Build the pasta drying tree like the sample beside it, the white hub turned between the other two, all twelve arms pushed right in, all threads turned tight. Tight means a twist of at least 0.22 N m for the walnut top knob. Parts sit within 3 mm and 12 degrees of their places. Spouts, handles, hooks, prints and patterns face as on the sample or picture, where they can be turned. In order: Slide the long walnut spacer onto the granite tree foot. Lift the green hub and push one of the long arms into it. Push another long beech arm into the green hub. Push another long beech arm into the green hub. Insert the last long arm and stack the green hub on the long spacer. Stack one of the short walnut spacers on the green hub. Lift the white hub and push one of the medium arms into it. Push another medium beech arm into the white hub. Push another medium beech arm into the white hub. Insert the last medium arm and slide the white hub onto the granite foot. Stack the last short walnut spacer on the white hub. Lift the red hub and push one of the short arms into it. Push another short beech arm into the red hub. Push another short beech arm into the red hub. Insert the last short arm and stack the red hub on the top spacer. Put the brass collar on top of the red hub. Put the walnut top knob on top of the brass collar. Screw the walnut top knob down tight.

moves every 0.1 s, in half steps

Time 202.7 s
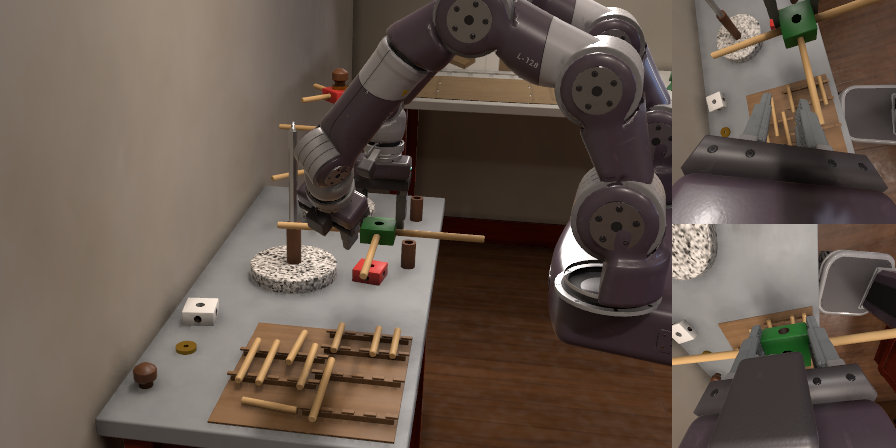C523 R522656597500600500600500491057e571550586 L503642556509576564582531452033e543548503

R502498501500404500500
R503498499500402500500 L503500502500500500490
R503496499500400500500 L513502513503500499500
R503496499500404500500 L529506530506502499500
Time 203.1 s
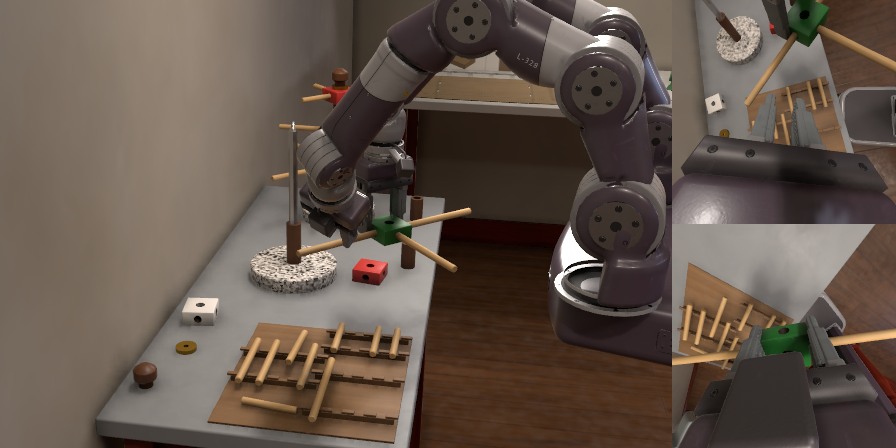C523 R522655598500600500579500561057e571550586 L505643558509575565582531453023e544548504

R503498499500418500500 L549512554509504496500
R502498501500436500500 L564518572515504495500
R502498501500464500500 L561526576514504497500
L551532567511504497500
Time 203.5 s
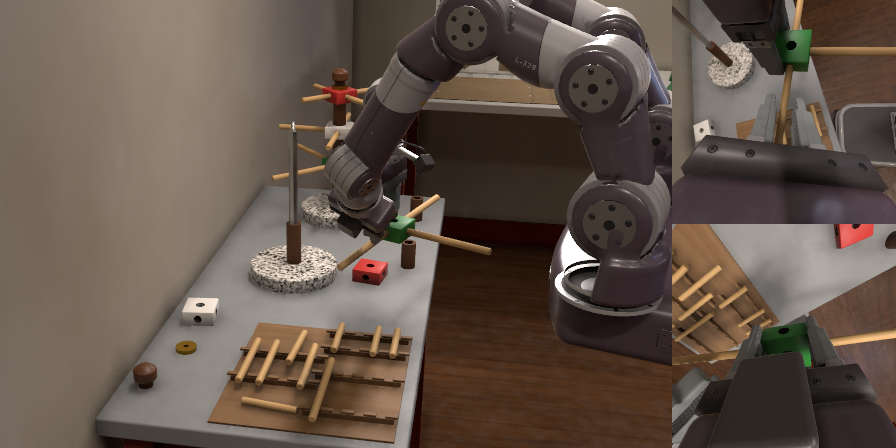C523 R522655598500600500550500586057e571551586 L517648573514569571582533453023e545551510

L529538548
R501498498500500500500 L507540530
L498532515503500499500
L497520505503500499476
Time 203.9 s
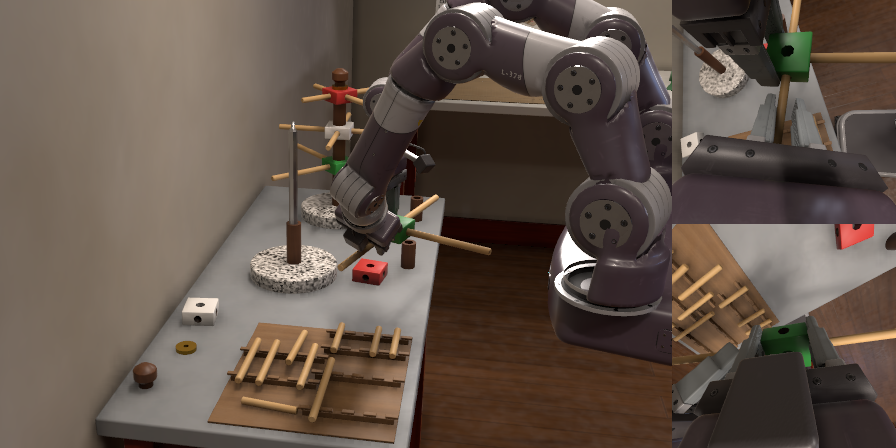C523 R522656598500600500550500586057e571551586 L519655579515567573582533453023e543558516

hold
hold
L503498499
hold
hold
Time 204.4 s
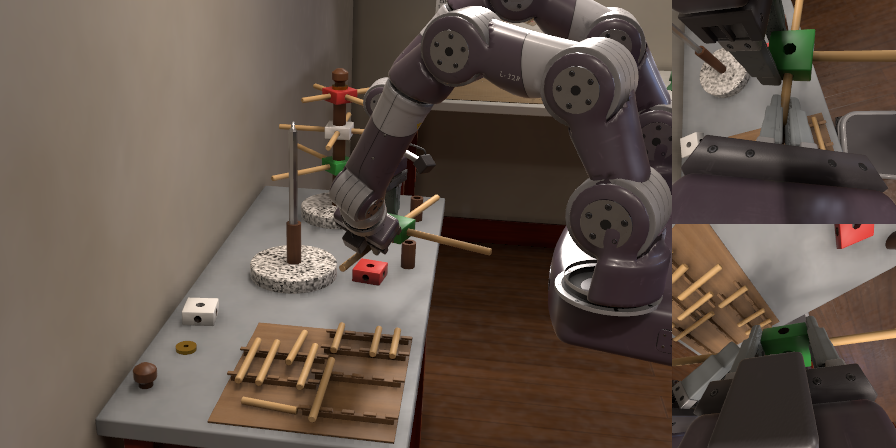C523 R522656598500600500551500586057e571551586 L518656579515567573582533453010e542559516

R500498500500498500515
hold
hold
R503496499
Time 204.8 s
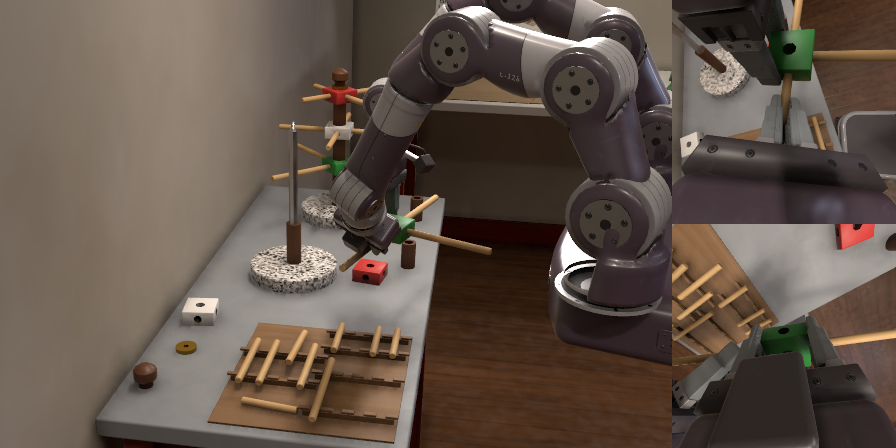C523 R522656598500600500550500587059e571551586 L518656579514567573582533453010e542559517

hold
hold
R503494499501500503500
R503484499
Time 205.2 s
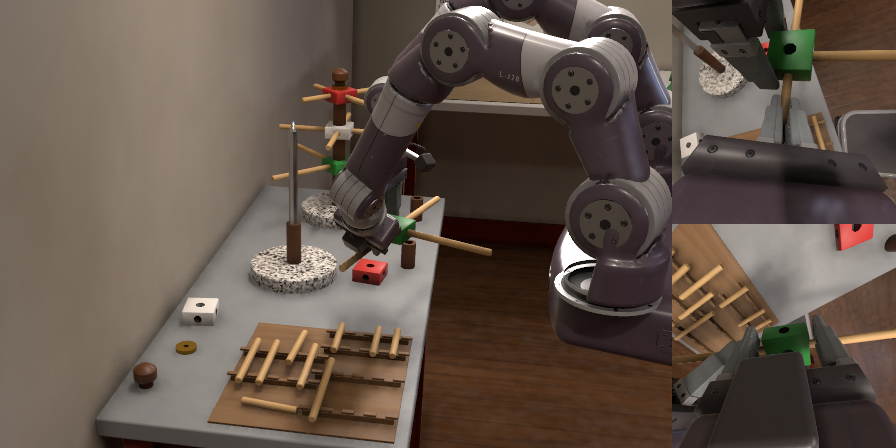C523 R522655598499600501550500587072e572550586 L518656579515567573582533453010e542559517

R504474498505502508500 L503498499
R508468495508502514500
R517470492512500519500
R527482486514500523500
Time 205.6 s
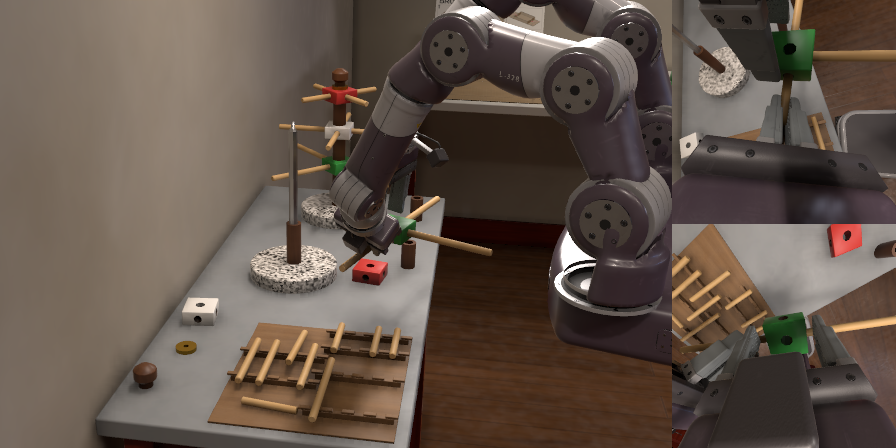C523 R523649597490599506551500586072e578544584 L518656579515567573582533453010e542559517

R533490485515500526500
R534494483516500527500
R530496481515500526500
R525502482511500521500
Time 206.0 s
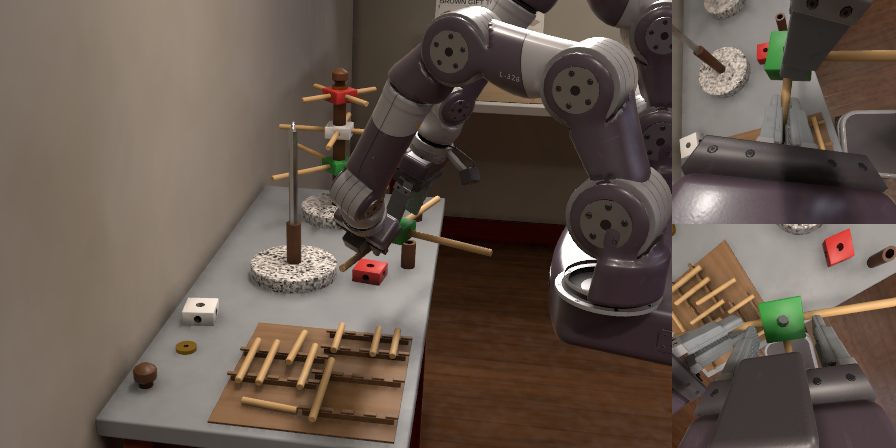C523 R530648593469593518550500586072e590540578 L519656579515567573582533453010e542559517

R519508488508500517500
R513512494508500514500
R509516496507500511500e528528493 Le499500502
R508518498505500510500
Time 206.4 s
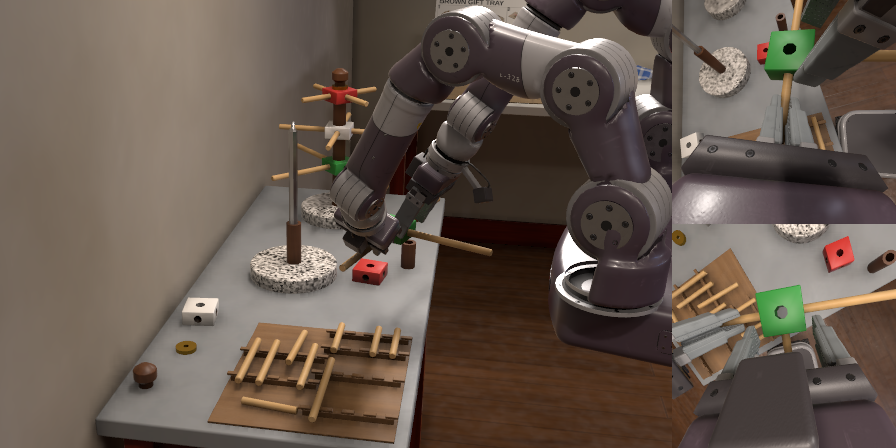C523 R533651592460589523550500586072e598545576 L519656579515567573582533453010e542559517

R504520498504500509500
R499520502503500507500
R498518503502500504500e493516500
R496512502e486506501
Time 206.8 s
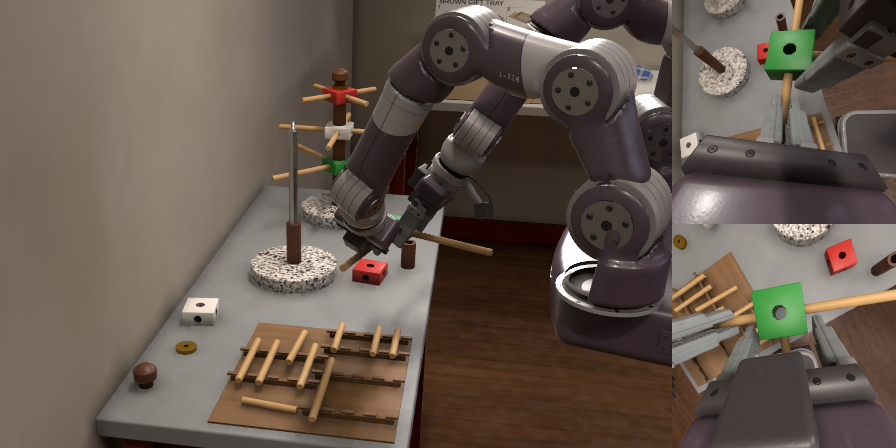C523 R532655592456586525550501586072e600551575 L519656579515567573582533453010e542559517

R497508501e491504499
Re497504498
hold
hold
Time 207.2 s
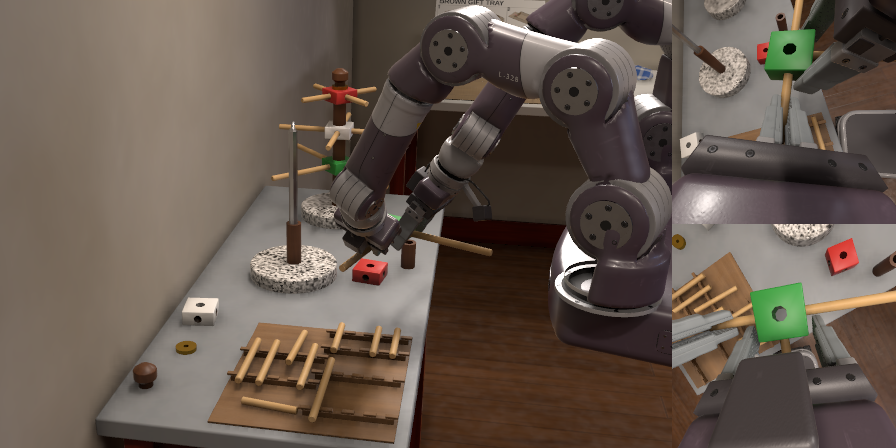C523 R532656592456586525550501586072e599552575 L519656579515567573582533453010e542559517

R500498500500500500460
R500498500500500500460
R503498499500500500460
R503498499500500500490
R503498499500500500490
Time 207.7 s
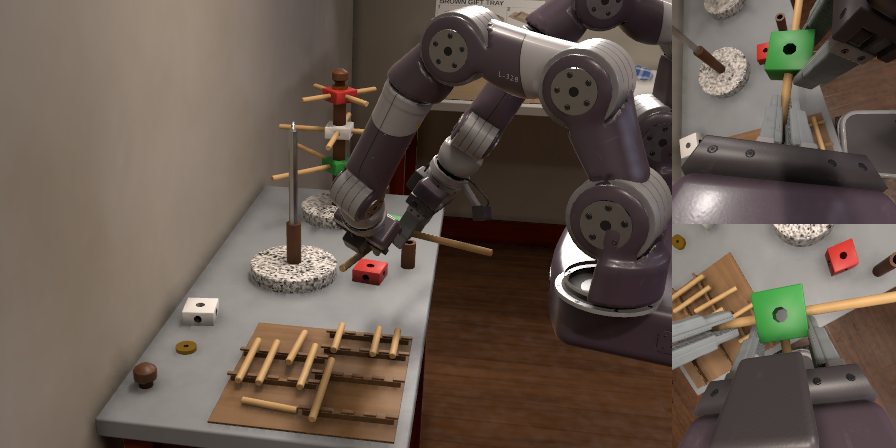C523 R531656592456586525550501586057e599551575 L519656579515567573582533453010e542559517

R503498499500500500490
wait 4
L501498498500500500523
hold
hold
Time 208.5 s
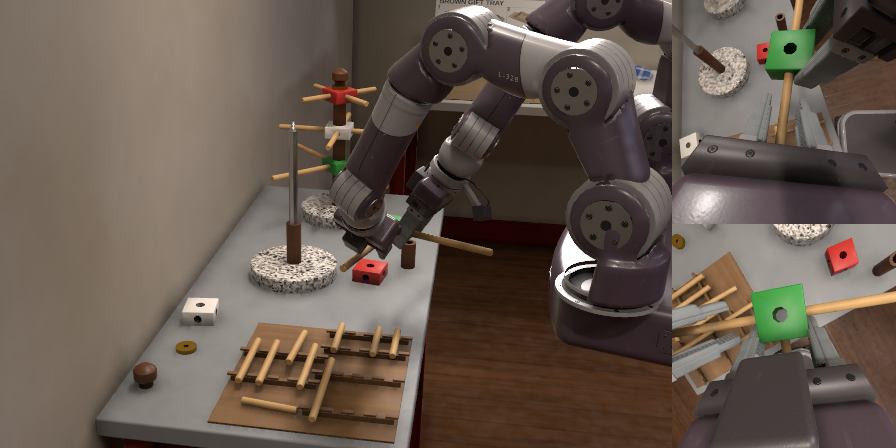C523 R531656592456586525550500586057e599551575 L518656579515567573582533453033e542559517

hold
L502494497
L502486489
L499474476499498502500
L491462457495498504500
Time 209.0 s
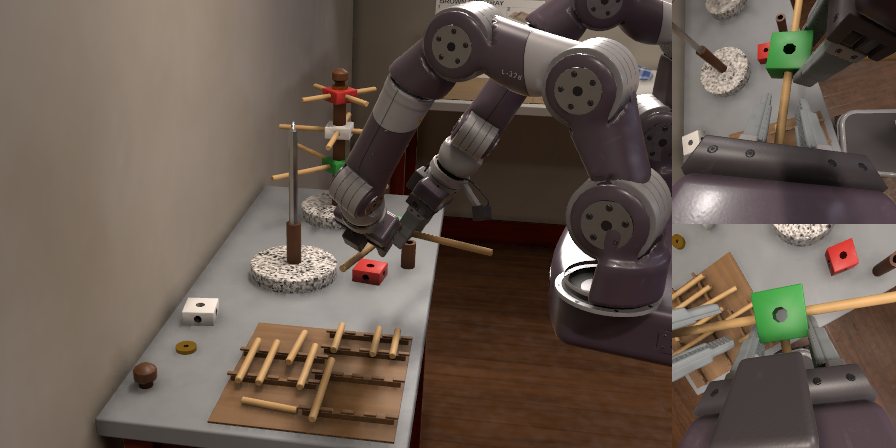C523 R531656592456586525550501586057e599551576 L518653576514567573582533453033e543557515

L486456439492498505500
L478456425487496506500
L478462430486494508500
L483472447489496507500
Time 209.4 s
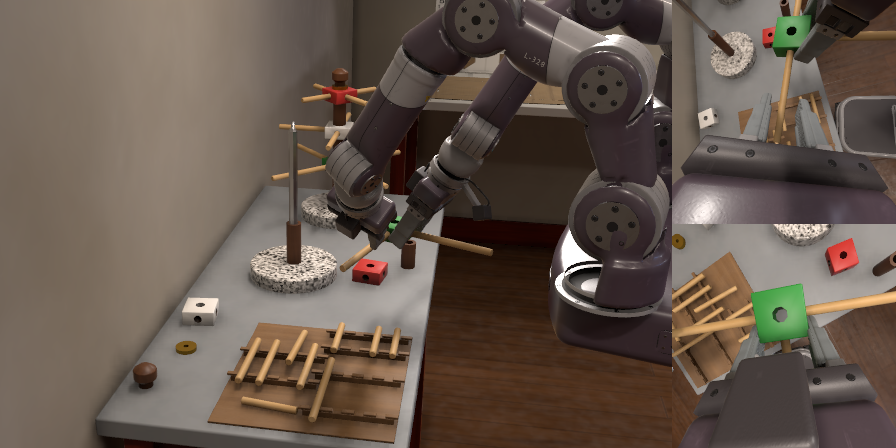C523 R531656592456586525550501586057e599551576 L514645564510572569582534453033e548547506

L491484469492498505500
L497494486
L499496497498500499500
hold
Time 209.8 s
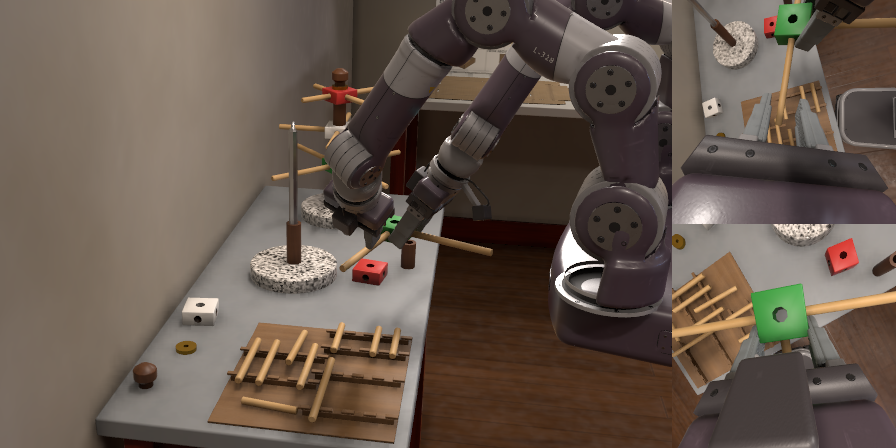C523 R531656592456586525550500586057e599551576 L512642558507575565582533453033e549545504

L503498499
R502494501503496499500
R501488506509490496500
R500482512514484492500e483476501 Le500502500
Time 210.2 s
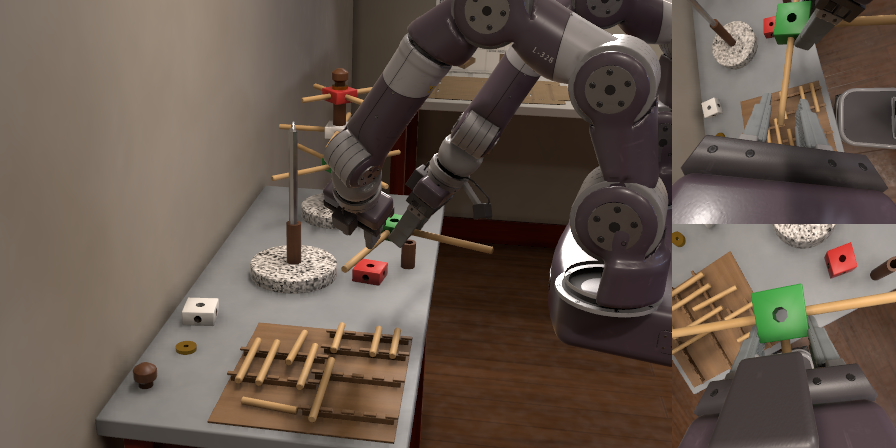C523 R531655593456586526547497588057e599550576 L512642558507575565582533453033e549545504

R497474517517476487500
R497474517518474483500 L499510494500498500500
R499478516516474482500 L493530484500494496500
R499482513511478483500 L485556467503488492500
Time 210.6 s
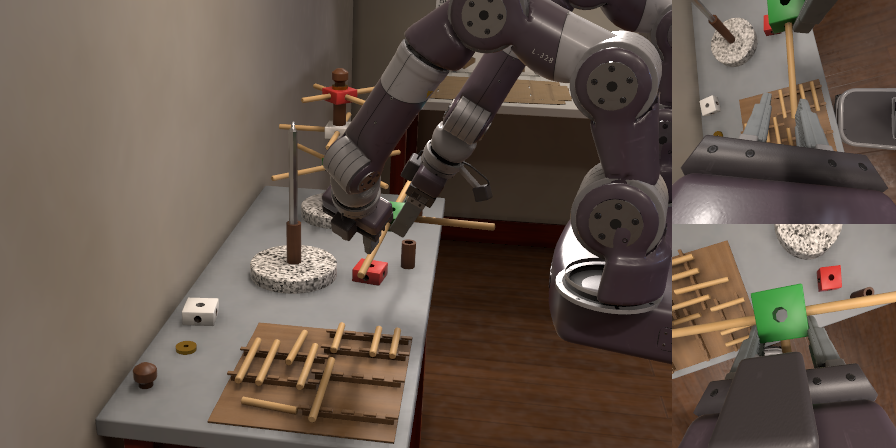C523 R531650596461588529529482594057e592543577 L511646557507575565583532454033e547547504

R500486512506480483500 L477588450505480489500
R499490509505480484500 L473610441505476484490
R497490508502482485500 L469616436503474483500
R499492509501482484500 L469616436504474486500
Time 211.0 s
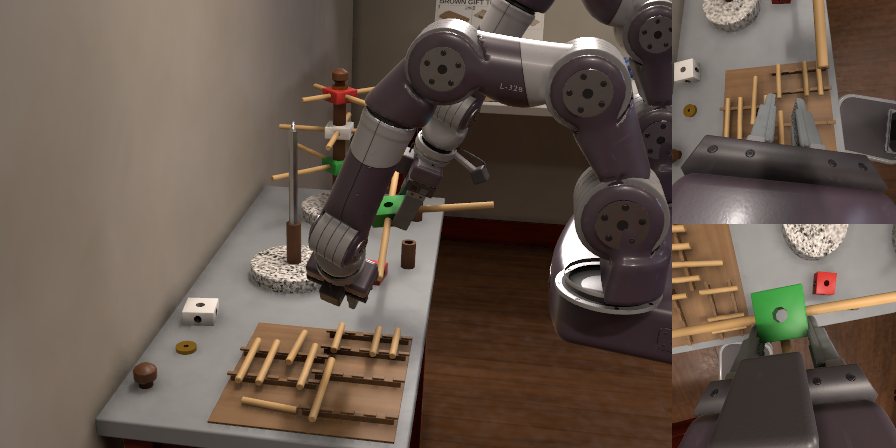C523 R530648599469591526512476596057e587538579 L505667545505572569592523469023e533563499

R502494508498482485500 L471614440504476486500
R501494510498480485500 L479596454503480488500
R499494509495478485500 L486566473501488494500
R501496510491476485500 L493534489498494499500
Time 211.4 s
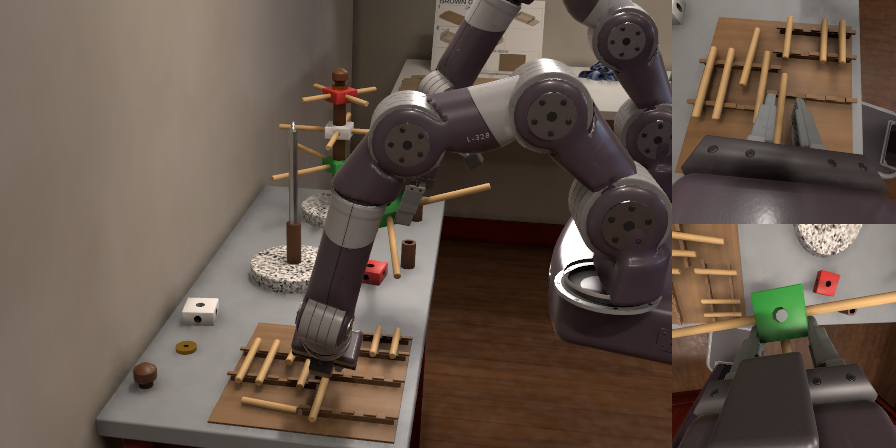C523 R530648600477595520495478597057e583536582 L500688536502570572597515483023e524582493

R501496510487472483500 L499512497
R501498510483466485500
R500502507480462487500
R497504508474458493500
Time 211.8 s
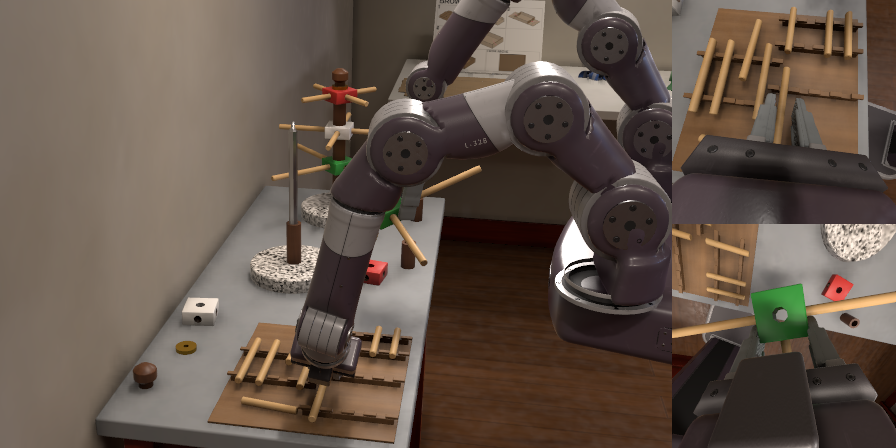C523 R530648602485599503469492595057e581538588 L500689535501570571597516483023e523584493

R495506509471454498500
R494510510470450507500
R495514511470448514500
R494518513473448525500
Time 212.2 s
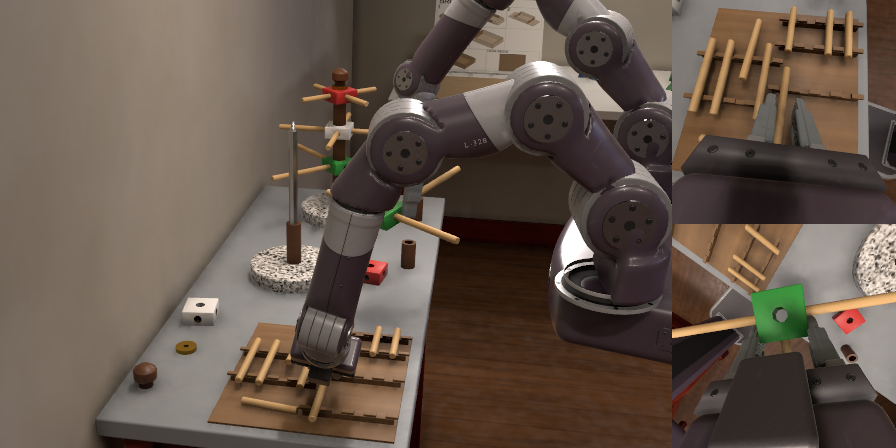C523 R528651604486596476437510577057e578543598 L500689535501570571597516484023e523583493

R494522513477450533500
R494520513484458533500
R496516510490470527500
R497508505496482518500
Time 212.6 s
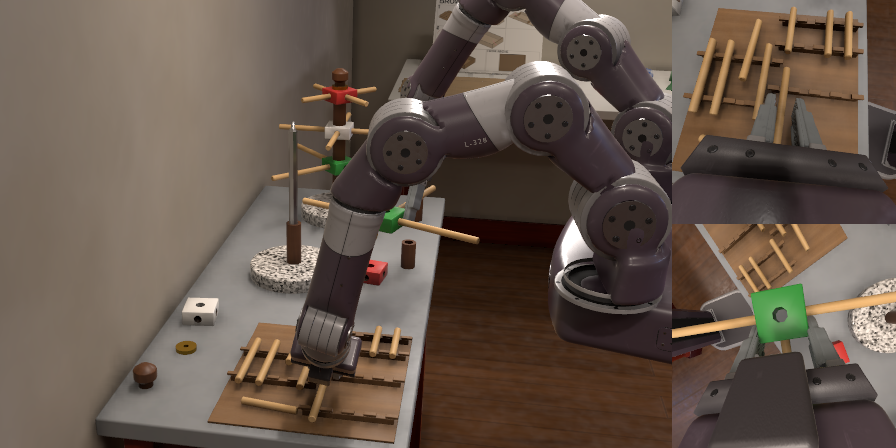C523 R527655607476588458415502553057e576550608 L500689535501571571597516483023e523583493

hold
R503498499
hold
hold
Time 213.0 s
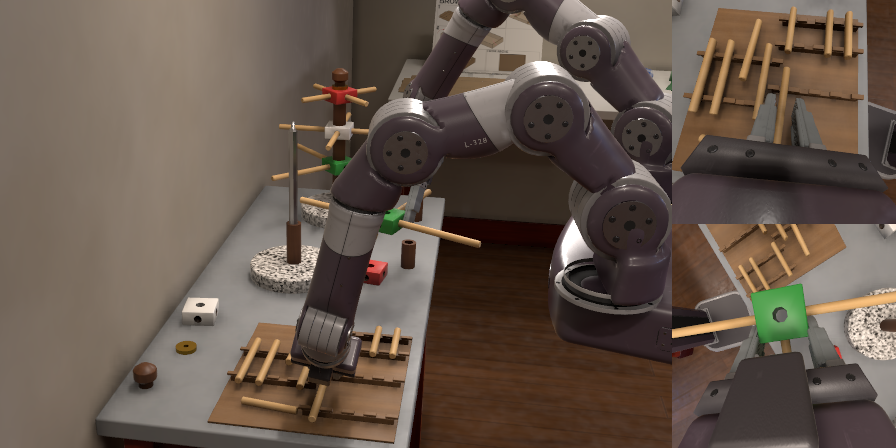C523 R526656607474586457414500551057e576551609 L500689535501571571597516483023e523583493

L500508500
L498518499502500501500
L497528498
L495532497
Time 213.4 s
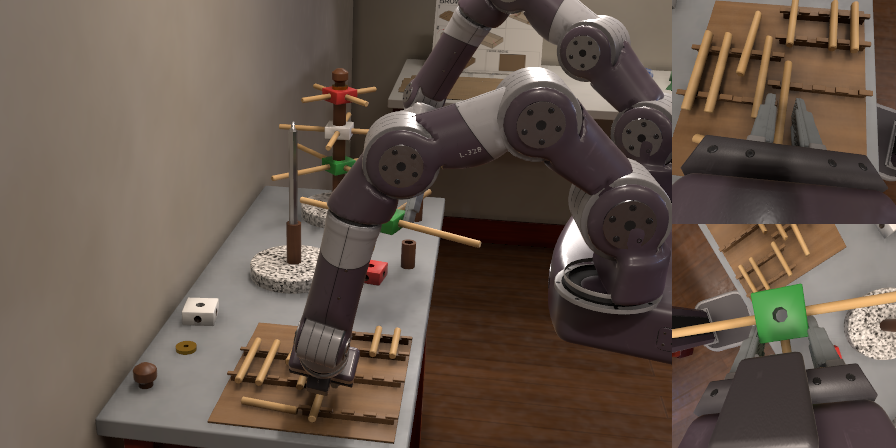C523 R526656607474587457414500551057e576551609 L499694535501570571597516483023e522587492

L497526498
L500516500
L500506500
L502504501500500500476
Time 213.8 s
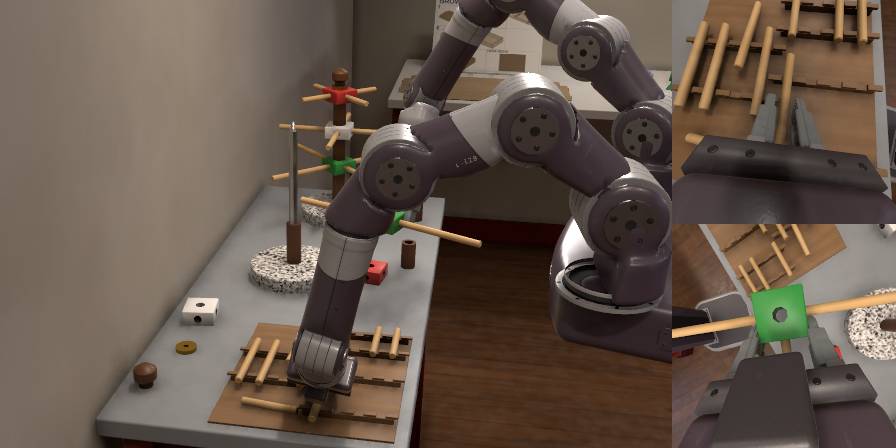C523 R527655607474587457414500551057e576551609 L499697535501570572597516483023e521591492

hold
hold
hold
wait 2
L504488500
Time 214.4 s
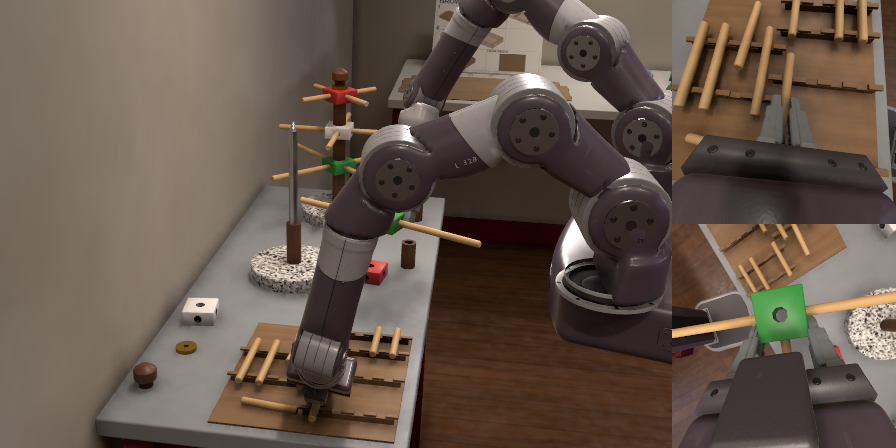C523 R527656607474587457414500551057e576551609 L499697535501570572597516483010e521592492

L506468501
L511440509501502503500
L515420521503508507500
L516410547506516513500
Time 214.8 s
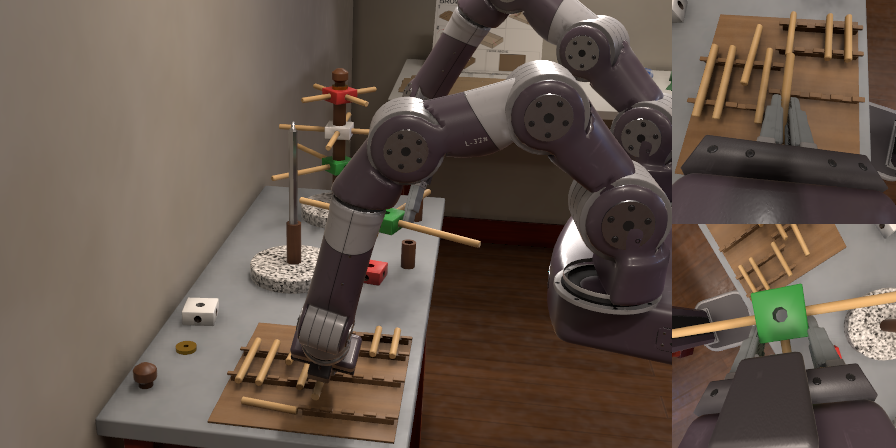C523 R526656607475587457414500551057e576551609 L500686537500570572597519482010e525581493

L514408572507524519500
L513408586508528521500
L513406590510528522500
L514406588510528522500
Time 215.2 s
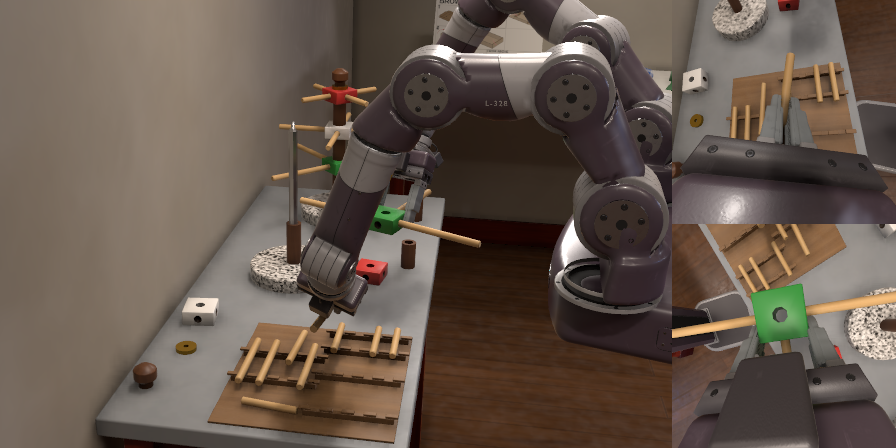C523 R526656607475587457414500551057e576551609 L503667554503566575588534466010e532567503

L515410587510528522500
L519426580508522517500
L522448570507514511500
L521472550506508506500
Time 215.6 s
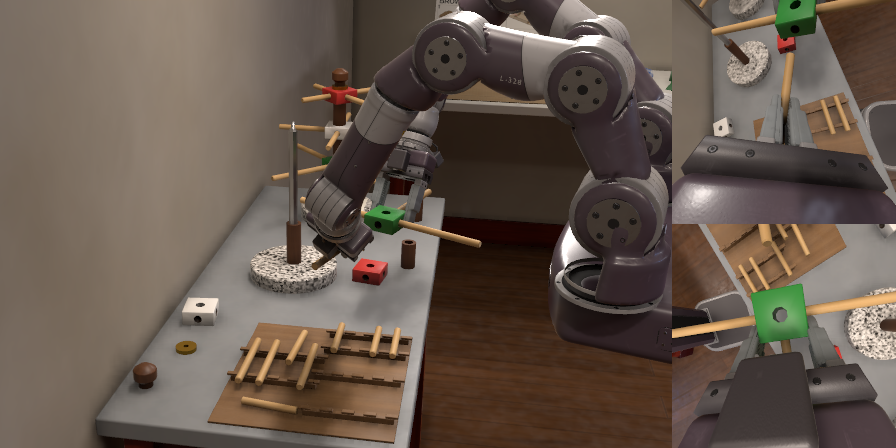C523 R527656607474587457414500551057e576551609 L506652571507563577576547455010e539559510

L517490529
L509498512
L503498502500500500500
hold
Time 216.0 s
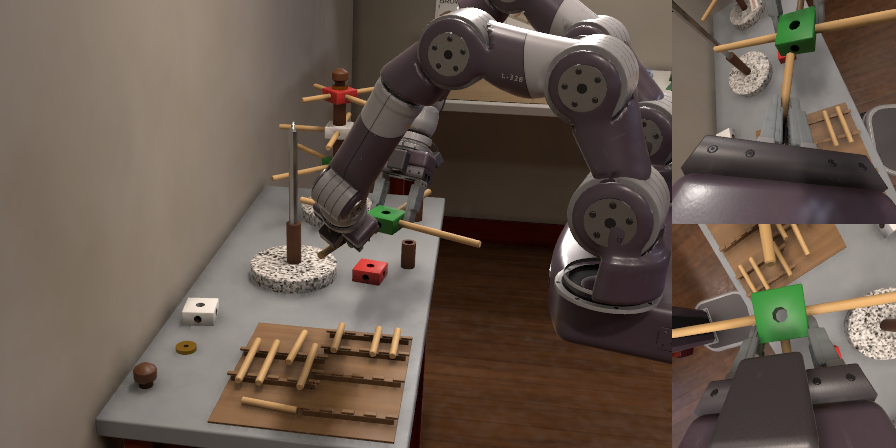C523 R526656607474587457414500551057e576551609 L508651576508562578575548454010e541559512

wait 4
L502500497
hold
L501498498
hold
hold
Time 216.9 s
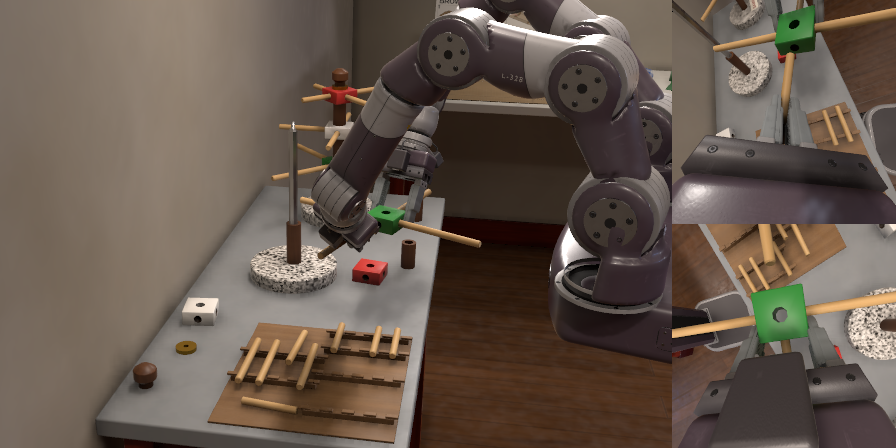C523 R527656607474587457414500551057e576551609 L508651575508562578575548454010e541559512

L504506505
L506512509
L507514511
L507514511
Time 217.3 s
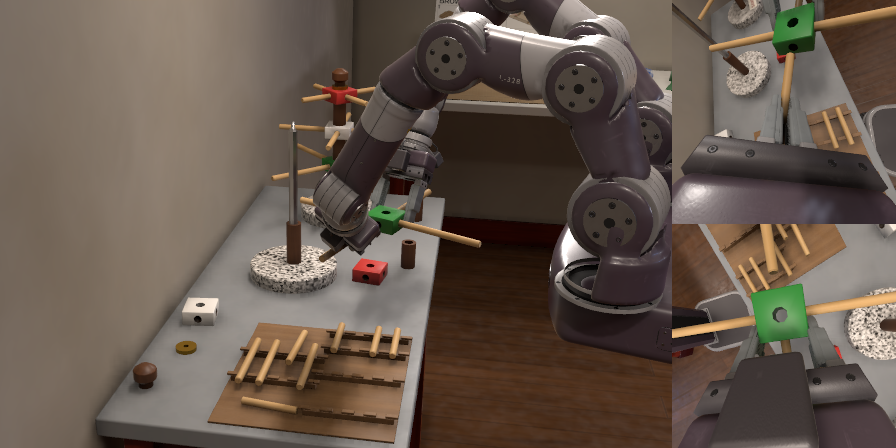C523 R527656607474587457414500551057e576551609 L509653577508562578575547454010e540561513

L507508511502502501500
L509500512
L510498511
L510498511
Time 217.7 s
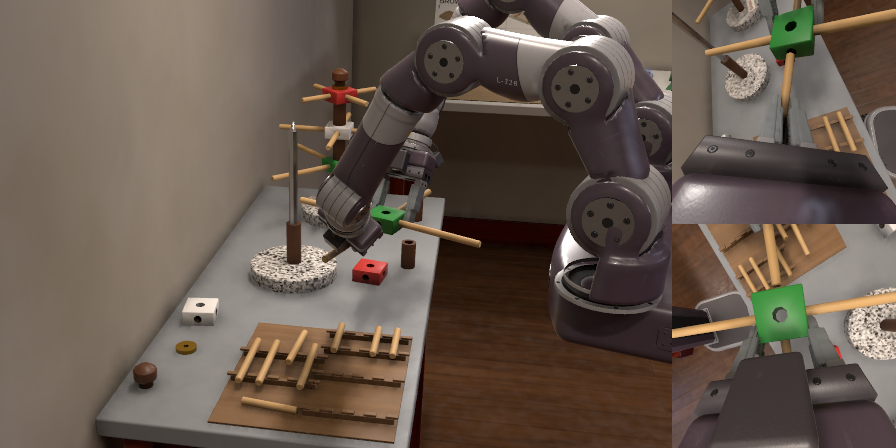C523 R527656607474587457414500551057e576551609 L510655580508562578575548454010e540562515

L511500516504500498500
L512500522505502496500
L511500516
hold
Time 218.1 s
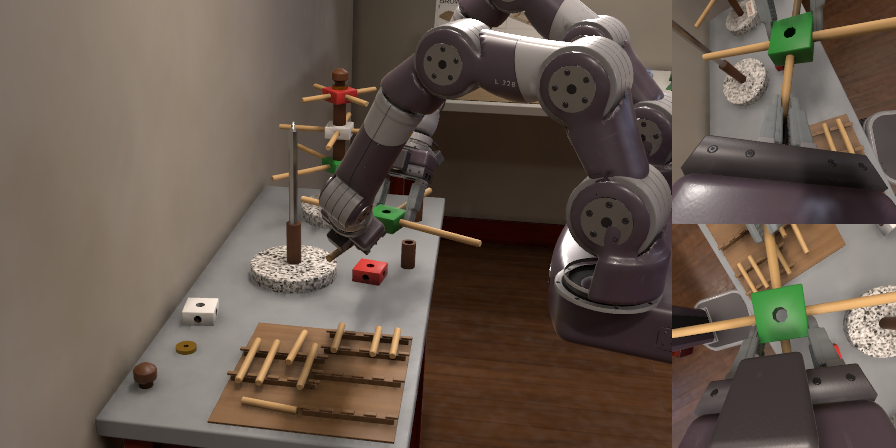C523 R527656608474587457414500551057e576550609 L512655583510561579575547454010e541563517

hold
hold
L506496509
L509496512
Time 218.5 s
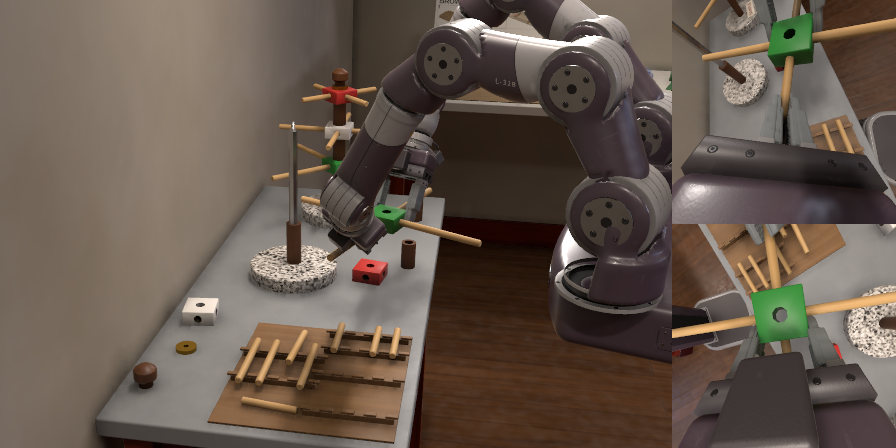C523 R527655608475587458414500551057e576550609 L512655584510561579575547454010e541563517

L511498516
L513498520
L516498524
L518496525
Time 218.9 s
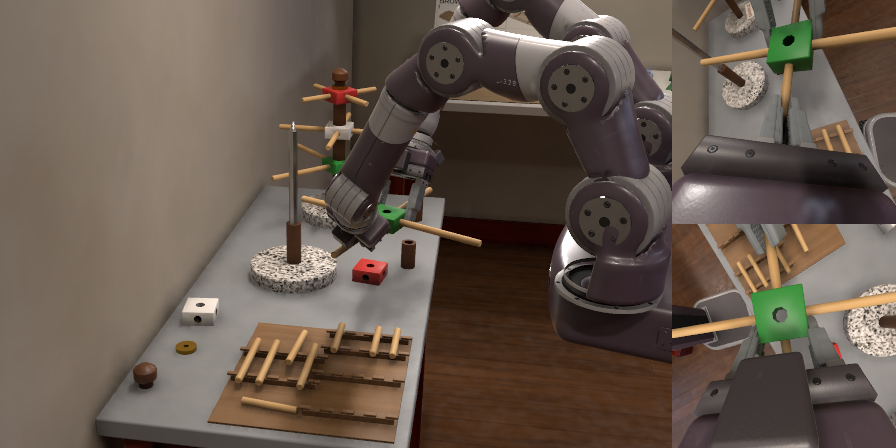C523 R527656609475587458414500551057e576550609 L513655586509561579575547454010e542563518

L516496519
L512498515
L505498503502502501500
L500496493499500502524
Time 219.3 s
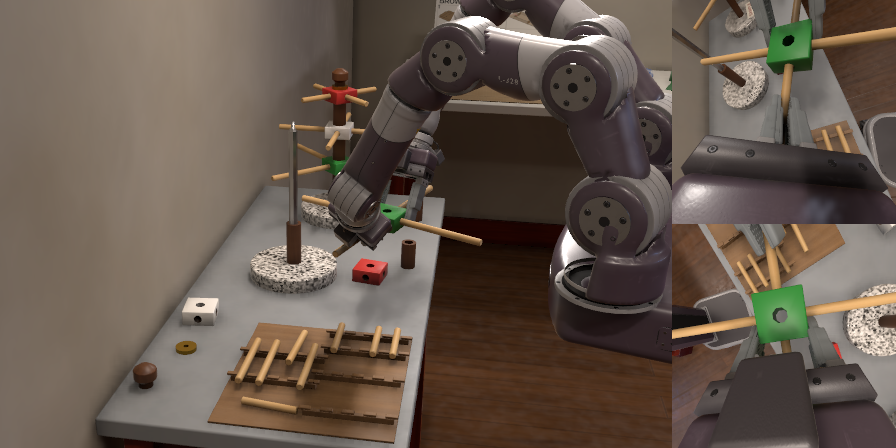C523 R527655609474587458414499551057e577550609 L514655586508562578575548455010e543563519

L501496494
hold
hold
hold
L501492491
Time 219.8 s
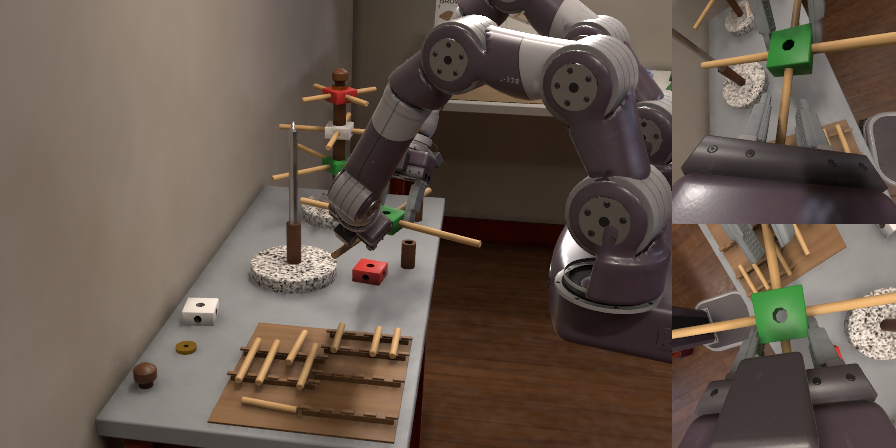C523 R527656607474587457414500551057e576551609 L514655586508562578575548454034e543562518

L502482482
L499470467496498502500
L495462450493496503500
L489460437490494505500
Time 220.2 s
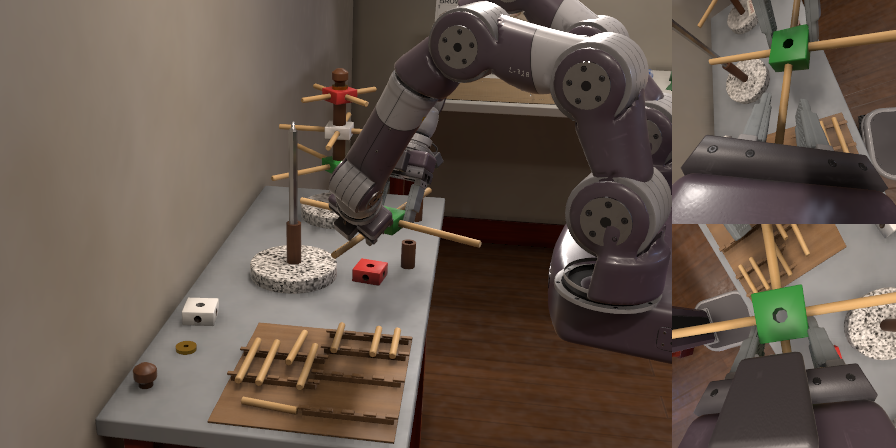C523 R526656608474586457414500551057e576551609 L513650581507563577575548454034e545556514

L485460429486492508500
L487468440488492509500
L490480459491494506500
L495490481493498503500
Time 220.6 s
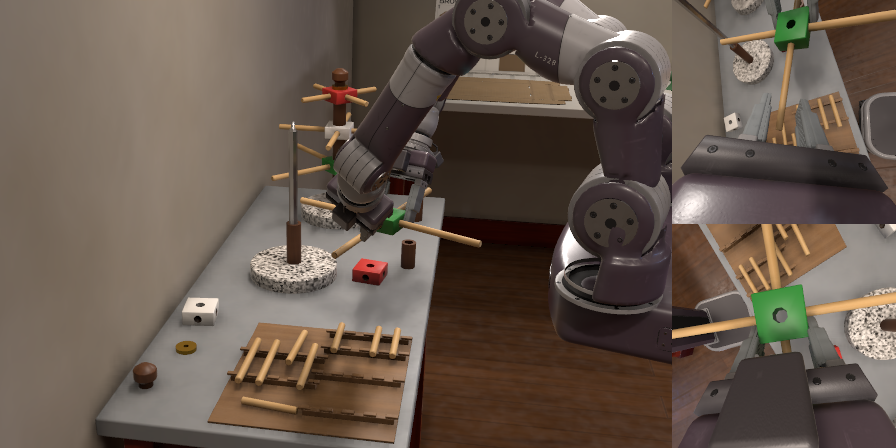C523 R527656607474587457414500551057e576551609 L510643567498570572575548455034e550548507

L498496492
L501498498
hold
R503494499500502500500
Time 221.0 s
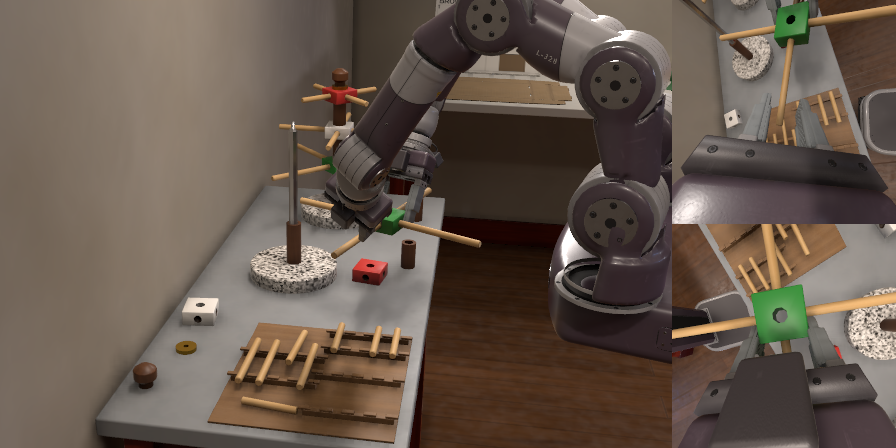C523 R526656608474587457414500551057e576551609 L510642567498571571575548454034e551548506

R502476504501514498500
R502454513503532495500
R493422526504554493500
R479396538504570493500
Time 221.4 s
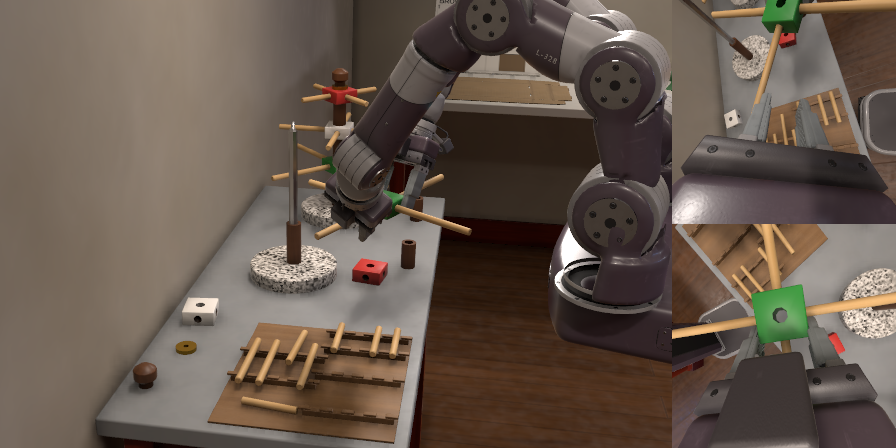C523 R526649610470588463424501565057e582543605 L510642567498571571575548454034e551548506

R460388550504576493500
R441396558505574496500
R423408563504570500500
R412420566502566504500
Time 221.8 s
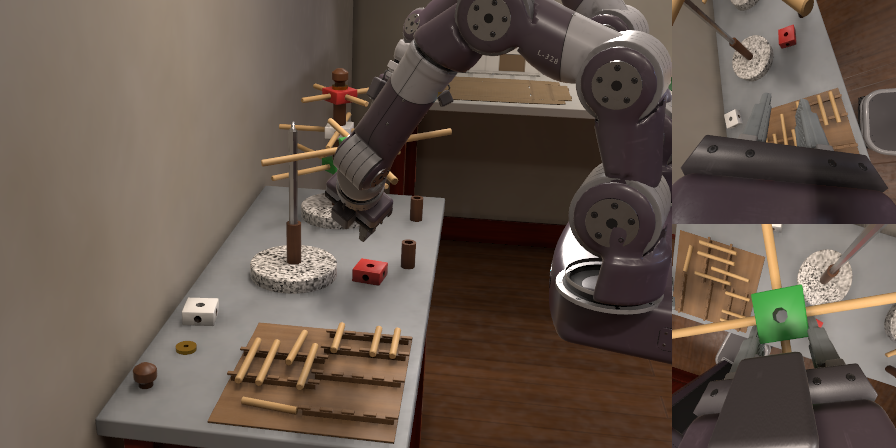C523 R516626621459590487469500595057e588536598 L510642567498571571575548454034e550548507

R403434569500564507500
R399448569501560510500
R405468563503552511500
R415484553501542510500
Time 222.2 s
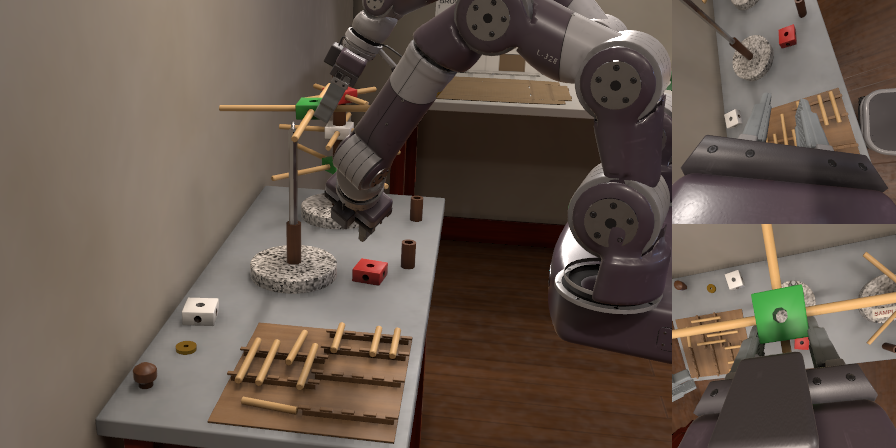C523 R493613638454588510519499598057e578543600 L510642567498571571575548454034e551548506

R443502535499528509500
R473512516501514506500
R493510503
hold
